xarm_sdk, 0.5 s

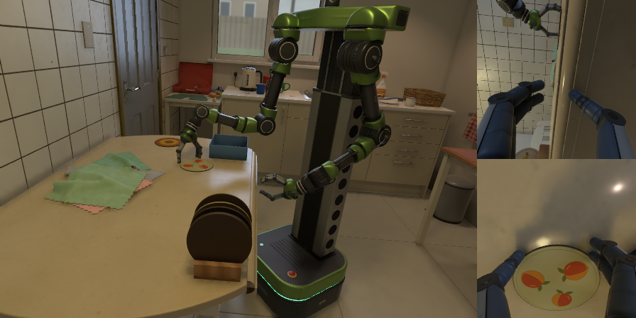R 527 -328 791, -1 0 -100, -97 -23 1, 100, tips 0 -59 145, 12 58 146, -12 58 147. L 349 74 778, 77 -64 0, 0 0 -100, 37, tips 0 27 146, 12 -26 147, -12 -27 147. Base. Camera 1073 967 1342, -51 -78 -36, -85 52 6
right.set_servo_cartesian([527.1, -327.9, 791.5, 179.5, 0.1, -76.4])
right.set_gripper_position(676)
right.move_thumb(0.0, -59.4, 145.4)
right.move_index(11.5, 58.2, 146.4)
right.move_middle(-11.5, 57.8, 146.6)
left.set_servo_cartesian([348.8, 73.8, 777.8, -90.1, 0.0, -129.9])
left.set_gripper_position(248)
left.move_thumb(0.0, 27.4, 145.7)
left.move_index(11.5, -26.4, 146.7)
left.move_middle(-11.5, -26.7, 147.0)
base.move(0.0, 0.0, 0.0)

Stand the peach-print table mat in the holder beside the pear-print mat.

right.set_servo_cartesian([528.8, -259.2, 791.2, 179.3, -0.1, -65.9])
right.set_gripper_position(674)
right.move_thumb(0.0, -59.0, 145.4)
right.move_index(11.5, 58.5, 146.3)
right.move_middle(-11.5, 58.8, 146.6)
left.set_servo_cartesian([349.1, 73.9, 777.9, -90.2, 0.1, -130.0])
left.move_index(11.5, -26.9, 146.7)
left.move_middle(-11.5, -26.9, 147.1)
base.move(-0.1, 0.0, 0.0)
